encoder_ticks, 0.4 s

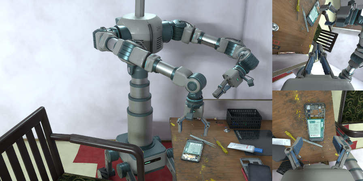R joints 99 5 -119 41 -64 75 76, 668 -100 837, -1 1 -100, -70 -71 0, 90. L joints 74 43 -67 85 -61 63 -150, 577 93 934, 2 -82 -57, 1 -57 82, 0. Torso joints 292. Base. Camera 1551 -794 1475, -83 41 -38, 45 89 -2
3179,2108,689,2518,1318,2897,2914,90,2891,2534,1286,3012,1354,2765,341,0,292,0,0,2048

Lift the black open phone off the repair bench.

3131,2084,680,2465,1305,2878,2906,90,2891,2535,1288,3013,1354,2767,333,0,292,0,0,2048
